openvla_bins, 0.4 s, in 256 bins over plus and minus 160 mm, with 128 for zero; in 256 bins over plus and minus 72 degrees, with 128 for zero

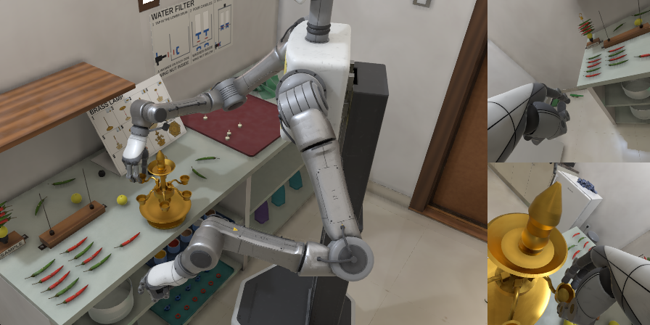R -371 45 1635, 1 76 65, -37 60 -71, 29, tips 15 29 134, 26 74 135, 7 73 135, -11 47 60. L -202 348 1174, -3 80 60, 100 4 -1, 0, tips 27 -85 102, 31 -119 131, 6 -43 70, -11 -41 64. Base. Camera 1189, 2 -80 -60

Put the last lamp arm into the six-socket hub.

128 132 132 128 128 128 34 128 128 128 128 127 127 128 128 128 128 128 128 128 128 128 128 128 128 0 128 128 128 128 128 128 128 128 128 128 128 128 128 128 128
